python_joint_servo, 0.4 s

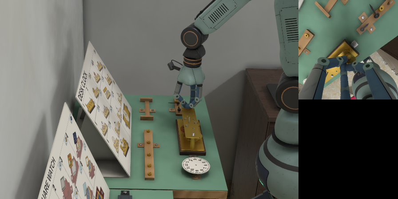R joints 22 -2 132 7 40 137, 282 -115 885, 1 0 -100, -96 -28 -1, 9, tips 0 -11 143, -11 8 133, -12 -8 140. Torso joints 166. Base. Camera 470 1387 1687, -3 -89 -46, -100 1 4
arm.servo_j([0.385, -0.041, 2.307, 0.122, 0.696, 2.388])
arm.gripper.move(0.009)
arm.move_thumb(0.000, -0.011, 0.143)
arm.move_index(-0.011, 0.008, 0.133)
arm.move_middle(-0.012, -0.008, 0.140)
torso.move(0.166)
base.move(0.000, 0.000, 0.000)

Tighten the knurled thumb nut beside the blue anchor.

arm.servo_j([0.391, -0.034, 2.303, 0.120, 0.703, 2.689])
arm.gripper.move(0.000)
arm.move_thumb(0.000, -0.009, 0.142)
arm.move_index(0.000, 0.000, 0.140)
arm.move_middle(-0.001, 0.001, 0.139)
